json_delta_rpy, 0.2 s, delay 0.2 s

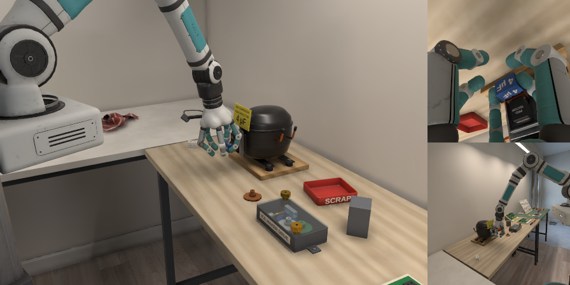R 623 7 85, 16 -6 -99, 92 -35 17, 49, tips 0 -34 144, 28 -9 143, 24 20 144, -24 21 143, -27 -9 143. Base. Camera -208 -804 550, 65 67 -36, 71 -71 -3

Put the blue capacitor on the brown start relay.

{"arm": {"position": {"x": 0.3, "y": -0.1, "z": -0.2}, "grip": 0.53, "thumb": {"thumb_x": 0.0, "thumb_y": -5.9, "thumb_z": 0.8}, "index": {"index_x": 7.3, "index_y": -2.6, "index_z": 0.9}, "middle": {"middle_x": 2.5, "middle_y": 7.5, "middle_z": 0.6}, "ring": {"ring_x": -3.1, "ring_y": 7.5, "ring_z": 0.6}, "little": {"little_x": -7.3, "little_y": -2.8, "little_z": 0.9}}}
